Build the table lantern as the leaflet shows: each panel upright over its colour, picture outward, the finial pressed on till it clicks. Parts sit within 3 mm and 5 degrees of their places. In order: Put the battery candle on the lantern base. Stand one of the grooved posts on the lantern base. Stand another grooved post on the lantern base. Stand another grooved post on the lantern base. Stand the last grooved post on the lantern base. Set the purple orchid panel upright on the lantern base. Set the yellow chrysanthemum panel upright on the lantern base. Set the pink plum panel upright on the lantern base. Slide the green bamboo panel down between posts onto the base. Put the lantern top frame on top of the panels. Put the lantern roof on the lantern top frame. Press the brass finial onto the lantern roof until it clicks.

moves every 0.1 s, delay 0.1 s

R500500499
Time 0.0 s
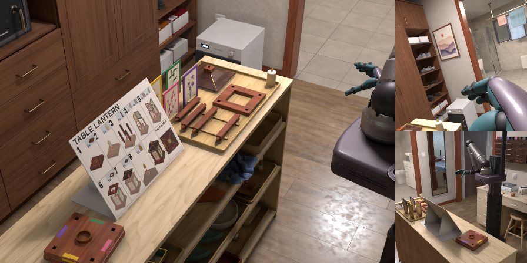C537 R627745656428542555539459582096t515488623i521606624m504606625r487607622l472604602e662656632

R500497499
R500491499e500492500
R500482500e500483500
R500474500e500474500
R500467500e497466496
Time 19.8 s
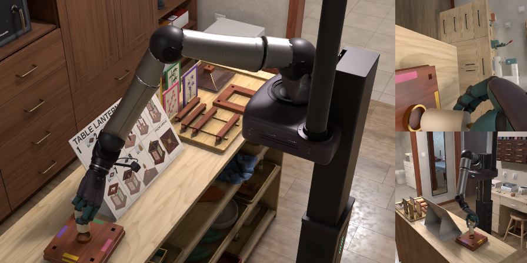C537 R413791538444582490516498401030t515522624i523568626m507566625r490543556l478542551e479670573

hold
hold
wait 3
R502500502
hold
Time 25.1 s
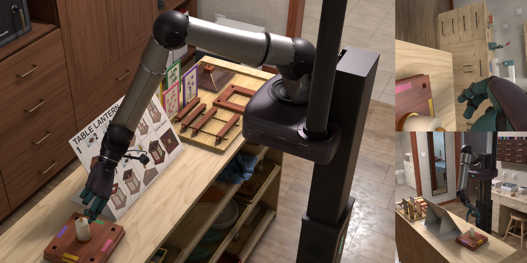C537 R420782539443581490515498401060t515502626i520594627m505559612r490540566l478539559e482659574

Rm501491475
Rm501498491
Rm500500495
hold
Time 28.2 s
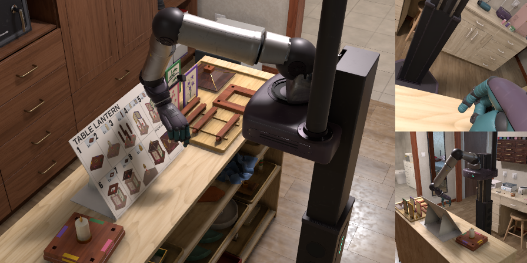C537 R485787630507600505565499424024t515519624i515574626m506543574r490540566l479539560e479669595

R542503556511488489500
R543503556511488490500
R543504555512488490500e496534499
R543504555512488490500e497535499
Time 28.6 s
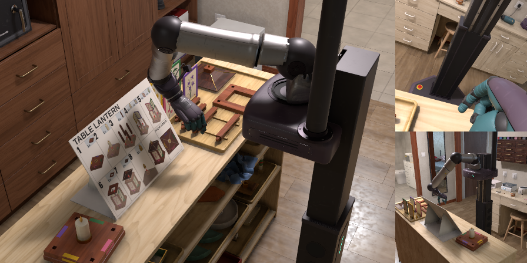C537 R499788649517597519575499434024t515519624i515574626m506543574r490540566l479539560e478677597

R543504555513488490500
R543504555512488491500
R543505556512489492500e501543502
R543506556510491494500e504542511
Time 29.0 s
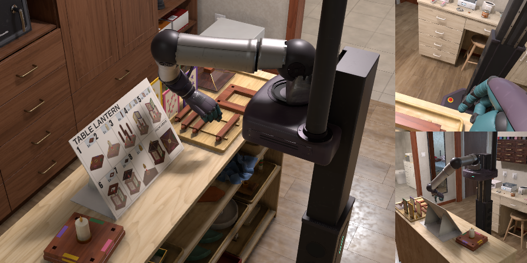C537 R511790665523592532582499443024t515519624i515574626m506543574r490540566l479539560e477685597

R542507555508493496500e506537517
R539510551506495497500e509535523
R534513545e511534526
R525516533e511529523
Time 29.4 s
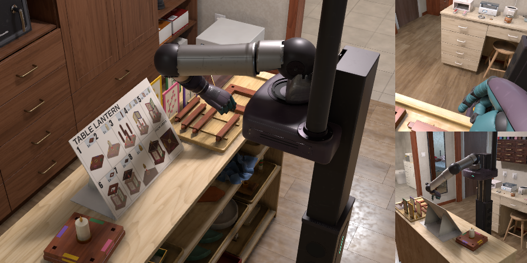C537 R525792686525586544587500450024t515519624i515574626m506543574r490540566l479539560e480701604

R516519521
R509515511
R504509504
R502503501
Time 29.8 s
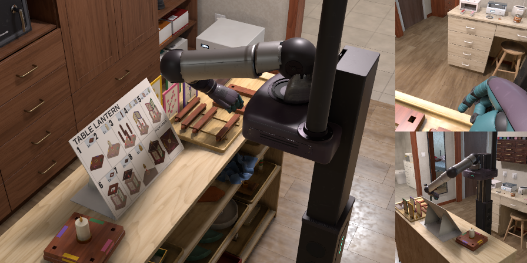C537 R530797693526586545587499451024t515519624i515574626m506543574r490540566l479539560e482706609

hold
hold
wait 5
R502511502
R504523506
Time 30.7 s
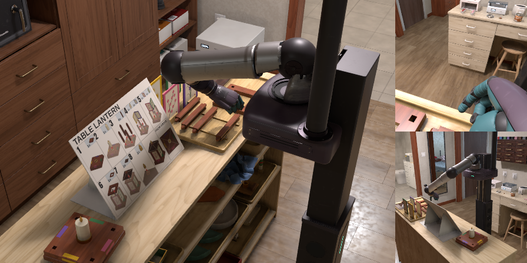C537 R530798693526586545587500451024t515519624i515574626m506543574r490540566l479539560e482707609

R507534509
R508538511
R507535510
R506529508500500501500
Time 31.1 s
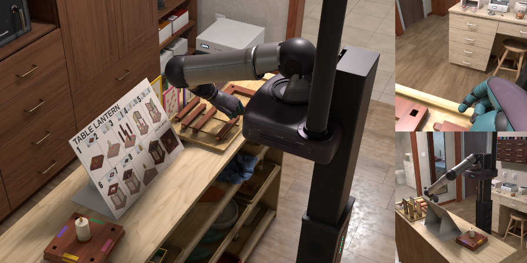C537 R532809696526586545587499451024t515519624i515574626m506543574r490540566l479539560e487716614

R504518505
hold
hold
hold
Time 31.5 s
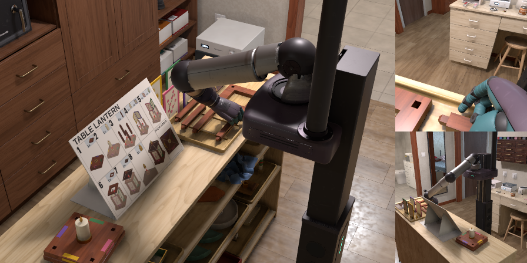C537 R533815698525586545587500451024t515519624i515574626m506543574r490540566l479539560e489719616

hold
Rt500506500i500495500
hold
Rt500505500i500494500
Rt500504500i500494500
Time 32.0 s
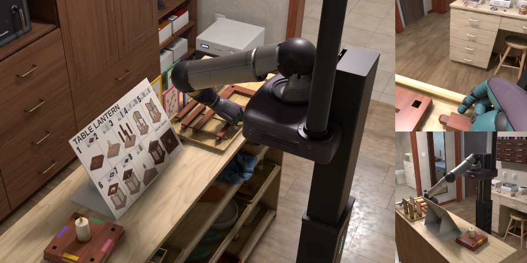C537 R533815698525586545587500451019t515524624i515571626m506543574r490540566l479539560e489719616

Rt500504500i500494500
Rt500504500i500494500
Rt500504500i500494500
Rt500504500i501494500
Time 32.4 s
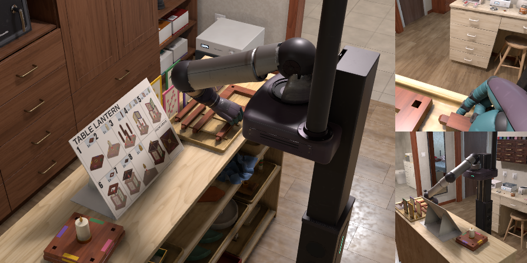C537 R533815698525586545587500451010t515528624i515564626m506543574r490540566l479539560e489719616

Rt500502499i500496499
Rt501504499i501495498m500500498r500500498l500500498
R501495499m500500497r500500497
R501487499t501507499i501494499m500500497l500500497
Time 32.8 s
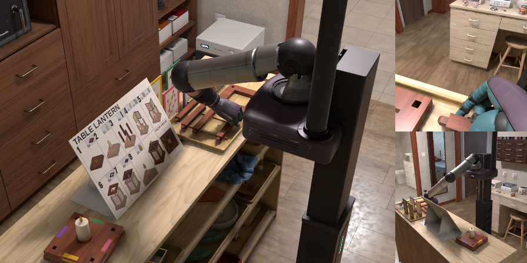C537 R533815698525586545587500451009t515528624i515562626m506543574r490540565l479539559e489719616

R499475497t500507499m500500497r500500497
R498463494
R496455491497500501500m500500498r500501498l500501498
R494451487492500504500
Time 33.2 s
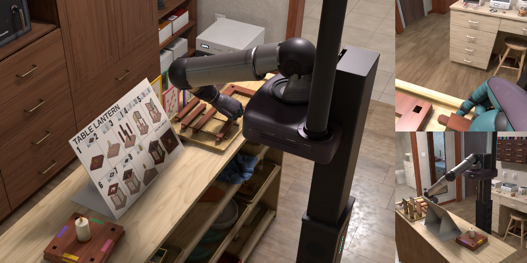C537 R532809697525586545587500451009t515529625i516562626m506543570r490540562l479539556e487715614

R493453485487500507500
R492456483482500510500
R491461482480500512500
R490464479478500512500
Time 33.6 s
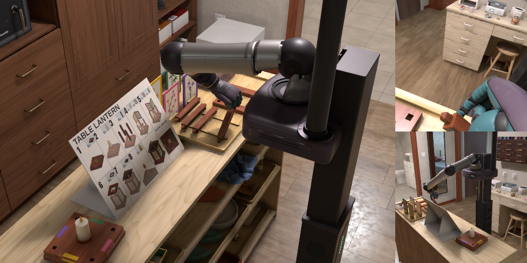C537 R529792691518593532587500451009t515529625i516562626m506544569r490541561l478540555e482694615

R488468477478500512500
R487471475478500512500
R486474473478500512500
R485475472479500512500
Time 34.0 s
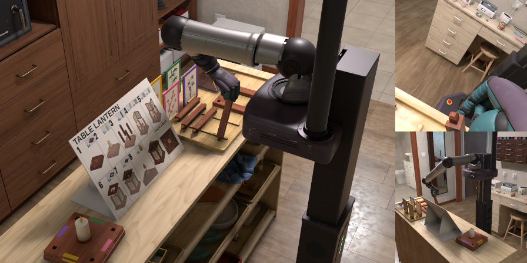C537 R525782683505600508587500451009t515529625i516562626m506544569r490541561l478540555e484679619

R486474474482501510500e510465510
R489472480488501507500
R494475486493500504500t502506498
hold
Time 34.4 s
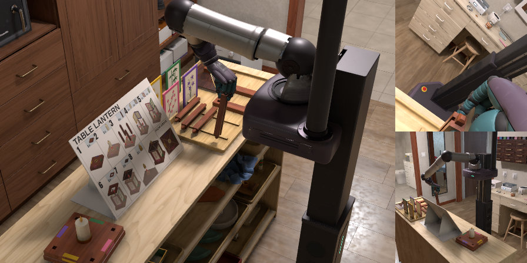C537 R520775675495599491587500451009t515529625i516562626m506544569r490541561l478540555e486670621

hold
hold
hold
R494492493t500508499i501492498
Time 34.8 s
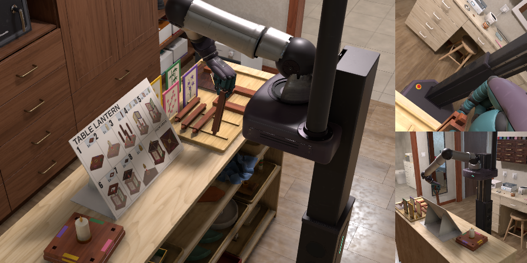C537 R519771673493599488587500451009t516529624i516562626m506544569r490541561l478540555e486667621

R486484485500501500500t501513497i502488496m500500499r499501499
R476474476500503500500t501516495i502484494m500500497r499501498l500501498
R469467469500505499500t501516495r500501497
R464462464500509499500m500500497l501501498
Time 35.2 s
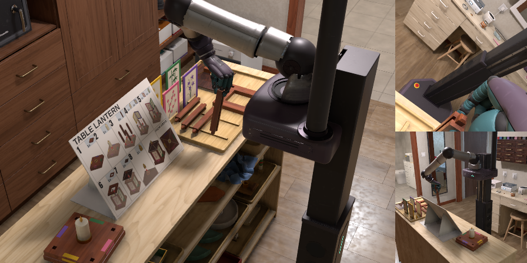C537 R514766668493599488586500450008t516530624i515561626m506544567r490542559l478541554e485661614

R461459461500512498500m500500497r500501498l500501498
R460458460500515498500m500501498r500501498
R460458460500516497500
R459459459500517497500
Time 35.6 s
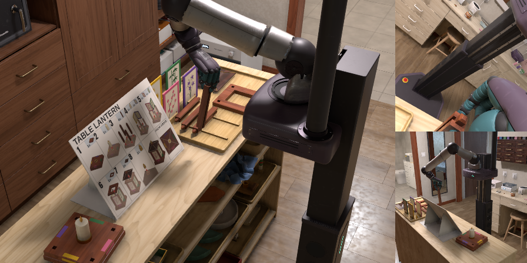C537 R501753656494599490579498439008t516530624i515561626m506544564r490543557l478542551e485652602

R458462458499518497500
R457464457499518497500
R456467456499518497500
R454471455500518497500
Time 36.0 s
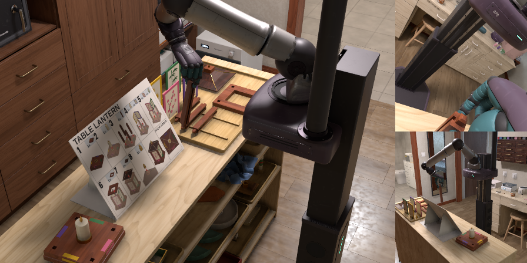C537 R489742644496599491567496426008t516530624i515561626m506545564r490543556l478542551e487646594

R453475453500518497500
R452478453500518497500
R451482452500518497500e507489482
R451485452499518497500e507490485
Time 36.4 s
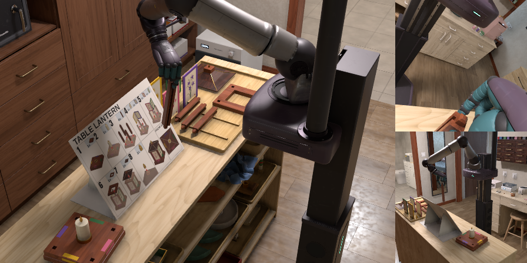C537 R472732627498600492549494413008t516530624i515561626m506545564r490543556l478542551e489641583

R450489451500518497500e504494486
R450492451500518496500
R449495450500518496500
R450497451500518496500
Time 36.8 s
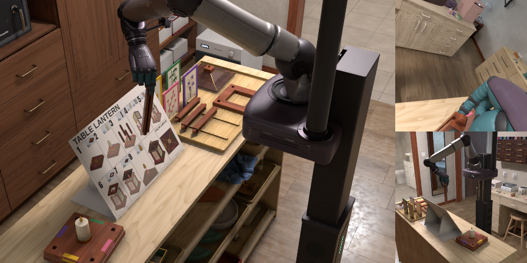C537 R455729611502600493530492405008t516530624i515561626m506545564r490543556l478542551e490640578

R450499451500518496500
R450499451500518496500
R450500451500518496500
R449500451500518497500
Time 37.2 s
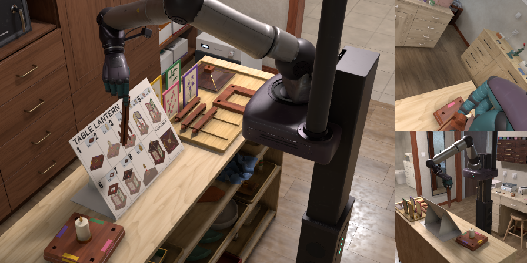C537 R439729594506600492510492401008t516530624i515561626m506545564r490543556l478542551e489643573

R449501451500518497500
R449503451500518496500
R449506451500518496500t500516496m500501499
R450511452500517496500
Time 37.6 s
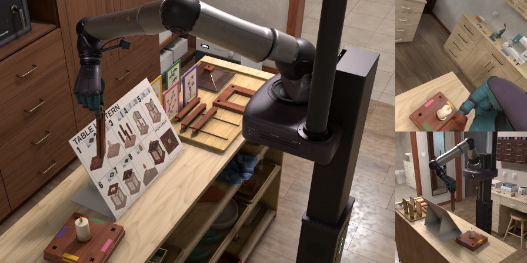C537 R422729578510599491490492401008t516530624i515561626m506545564r490543556l478542551e487649569

R452518454500515497500
R458530460500512498500
R465543467500509499500
R477556478
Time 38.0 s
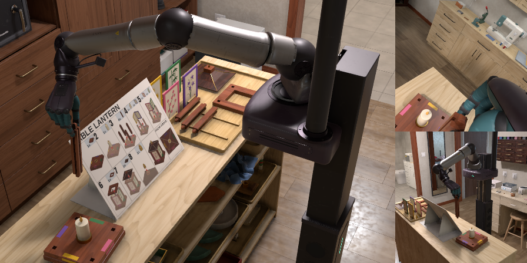C537 R407736563513599490474493404009t515530625i515561626m506546563r490543556l478542551e482660568

R488563489
R496563497500502501500
R501558501
R502548501
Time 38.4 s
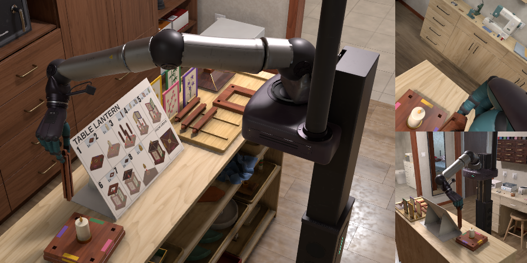C537 R402753558513599489471494405009t514530625i515561626m506546563r490543556l478542551e479671569

R502537501
R502523501
hold
hold
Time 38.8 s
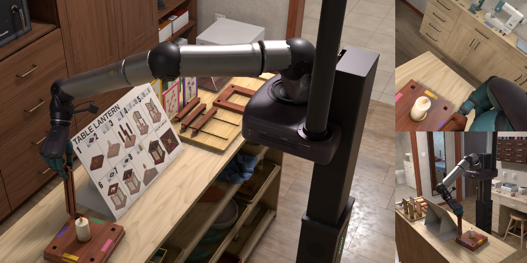C537 R402767558513599489470494405009t514530625i515561626m506546563r490543556l478542551e478681571

hold
hold
hold
hold
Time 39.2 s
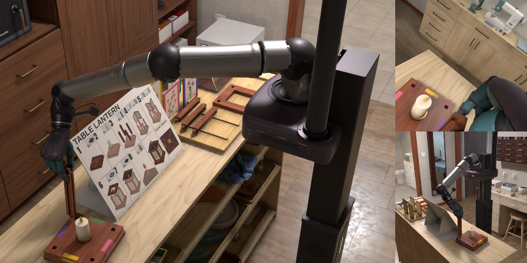C537 R402768559513599489470493405009t514530625i515561626m506546563r490543556l478542551e478681571

R502498501
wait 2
R503499501
R505500502500501500500t502516495
R507502502500502500500
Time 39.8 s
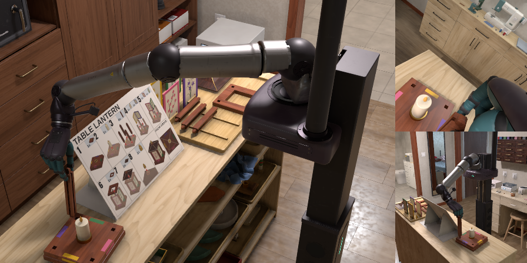C537 R402767559513599489470493405009t514530625i515561626m506546563r490543556l478542551e478681571

R508502502
R508503502500502500500
R508503503500502500500
R507504503500502500500
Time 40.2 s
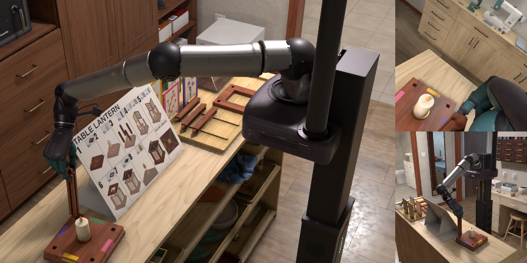C537 R404769559512599489468493405009t515530625i515561626m506546563r490543556l478542551e478679569

R505504502
R503505501
R502505500
R500505500501500499500
